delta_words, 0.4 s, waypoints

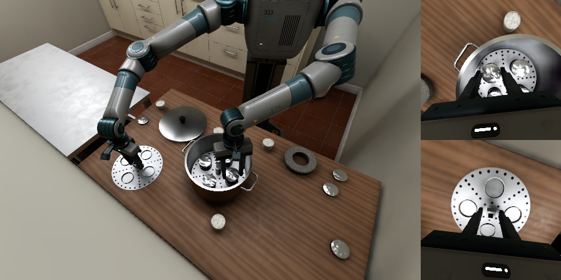R -372 766 445, 0 100 0, -90 0 45, 48. L 63 690 351, 3 98 -17, -98 0 -18, 56. Base. Camera 1586, -3 80 60, 100 4 0

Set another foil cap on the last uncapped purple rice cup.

R down 1 away 1 L down 23 tipaway 0 close 2 B500500500
